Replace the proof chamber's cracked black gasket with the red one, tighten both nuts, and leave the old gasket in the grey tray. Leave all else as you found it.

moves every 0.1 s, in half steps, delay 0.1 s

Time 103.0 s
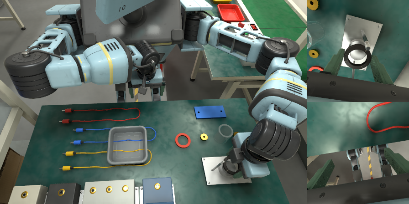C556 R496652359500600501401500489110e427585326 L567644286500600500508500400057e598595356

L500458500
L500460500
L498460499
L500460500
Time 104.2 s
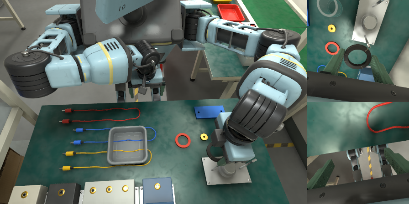C556 R497652359500600501401500489110e427585326 L546626291500600500507499400057e590585354

L394524527e459504474
L396526528e457504475
L399526527e450502474
L399524527e445498476
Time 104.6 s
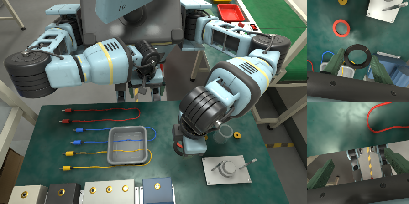C556 R497652359500600501401500489110e427585326 L523632297500600500507500400057e582586348

L396524528
L394526527
L397526526
L399524525e427506481
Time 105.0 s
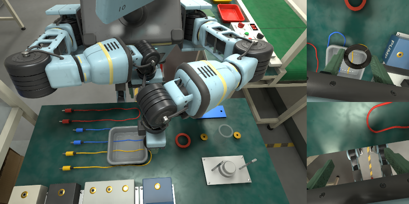C556 R496652359500600501401500489110e427585326 L501637302500600500507500400057e568586343

L408522525e431500487
L425518522
L456512513
L486504502
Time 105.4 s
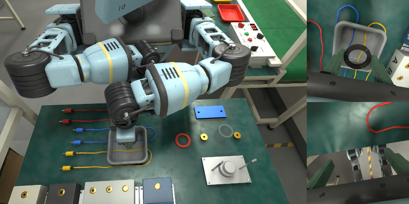C556 R496652359500600501401500489110e427584326 L482642307500600500507500400057e553587339

hold
hold
L500510500
L499524497
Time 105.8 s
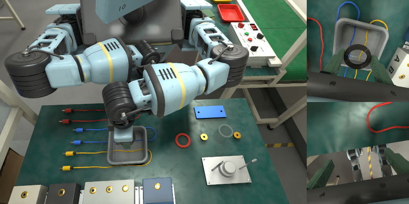C556 R497652359500600501401500489110e427584326 L482642307500600500507500400057e552588339

L500538496
L498546495
L500550496
L501546498e500520496
